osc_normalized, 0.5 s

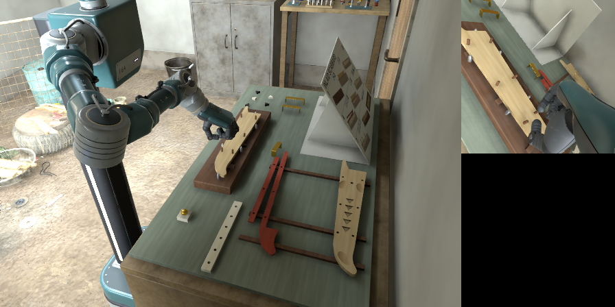R 407 -16 100, -1 1 -100, 91 41 0, 5, tips 18 32 107, 18 62 108, 7 44 74, -10 40 66, -21 39 59. Base. Camera 747 -844 700, -29 76 -59, 94 32 -4

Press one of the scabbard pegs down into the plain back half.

[0.040, 0.099, 0.015, -0.008, -0.008, -0.454, 0.87, 0.000, 0.000, 0.000, 0.000, 0.000, 0.000, 0.000, 0.000, 0.000, 0.000, 0.000, 0.000, 0.000, 0.000, 0.000, 0.000, 0.000, 0.000]
